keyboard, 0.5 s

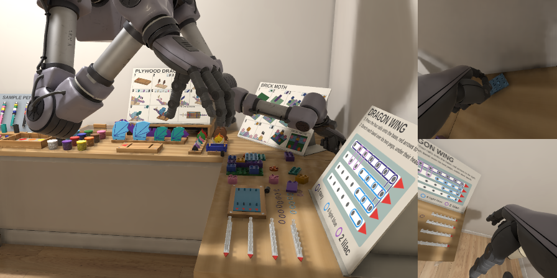R -19 106 593, 0 100 0, 88 0 -48, 96, tips 15 -12 123, 26 105 124, 5 106 125, -16 106 122, -40 102 103. L 429 369 1141, -1 100 -1, -86 -1 -51, 0, tips 33 -78 94, 26 -110 122, 5 -41 64, -11 -38 59, -27 -36 55. Base. Camera 414, 0 25 97, 100 1 0

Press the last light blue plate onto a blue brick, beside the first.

L> f11 q1
